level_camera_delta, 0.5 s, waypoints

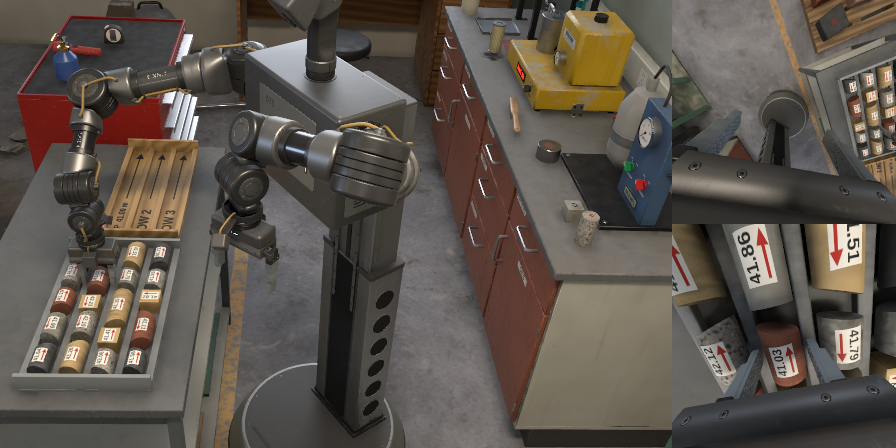R -539 1268 1379, 0 100 0, 100 0 4, 60. L -121 887 1000, 0 100 0, -83 0 55, 110. Base. Camera 2128, 3 61 79, 100 -5 0

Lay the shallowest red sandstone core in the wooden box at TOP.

R500503500500500500470 L500500500 B500500500
